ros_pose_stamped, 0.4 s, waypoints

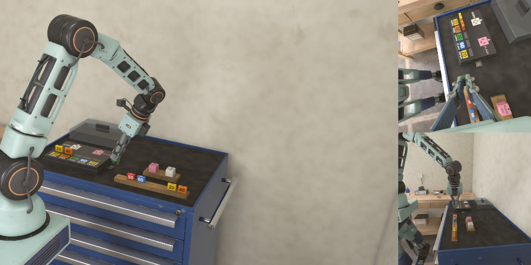R 464 -44 1057, 1 44 -90, 100 -1 0, 7. Base. Camera -683 -659 1700, 89 25 -39, 31 -95 9
pose: {position: {x: 0.4642, y: -0.0436, z: 1.0572}, orientation: {x: -0.692, y: -0.686, z: -0.160, w: 0.157}}
gripper: {position: 0.0075}
base: {forward: 0.0000, left: 0.0000, turn_left: 0.000}

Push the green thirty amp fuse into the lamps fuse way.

pose: {position: {x: 0.4991, y: 0.0993, z: 1.0618}, orientation: {x: -0.691, y: -0.686, z: -0.161, w: 0.159}}
gripper: {position: 0.0000}
